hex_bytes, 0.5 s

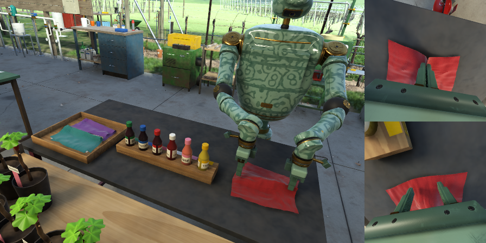R 284 617 748, 1 100 0, 43 0 90, 60. L 466 624 658, 0 100 0, -43 0 -90, 2. Base. Camera 666, 3 48 88, 100 -5 0

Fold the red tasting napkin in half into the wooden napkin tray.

7C377A9927F58007D17B5800800800800800800FFF800800800
